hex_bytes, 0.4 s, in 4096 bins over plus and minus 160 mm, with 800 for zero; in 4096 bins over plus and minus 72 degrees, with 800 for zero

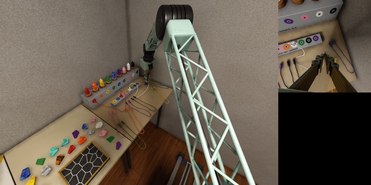R 81 648 984, 0 99 15, 88 -7 47, 11. Base. Head -2 40. Camera 775, 0 64 77, 100 0 0

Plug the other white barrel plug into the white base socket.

B087836B877F8276EAFFF800800800800800
